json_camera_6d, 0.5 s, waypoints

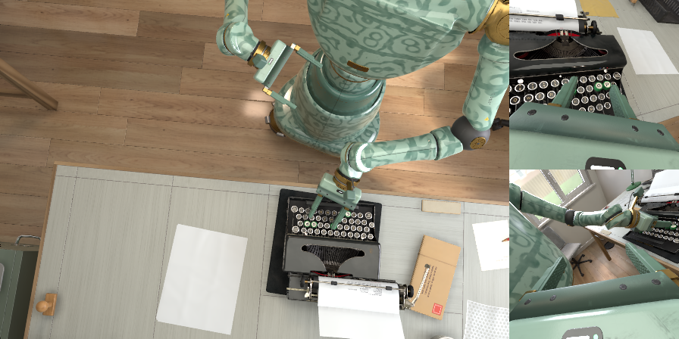R 127 -215 1158, 84 51 17, -53 84 12, 110. L 192 137 1272, -37 82 43, -89 -45 7, 60. Base. Camera 1384, 0 -18 -98
{"right": {"position": [0.127, -0.215, 1.158], "rotation": [0.082, 0.193, -0.978, -0.534, 0.837, 0.120], "gripper": 0.110}, "left": {"position": [0.192, 0.137, 1.272], "rotation": [-0.254, 0.361, -0.897, -0.892, -0.446, 0.073], "gripper": 0.060}, "base": [0.000, 0.000, 0.000]}

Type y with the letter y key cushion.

{"right": {"position": [0.126, -0.215, 1.158], "rotation": [0.082, 0.192, -0.978, -0.535, 0.837, 0.119], "gripper": 0.110}, "left": {"position": [0.197, 0.143, 1.300], "rotation": [-0.254, 0.360, -0.898, -0.892, -0.445, 0.074], "gripper": 0.060}, "base": [0.000, 0.000, 0.000]}
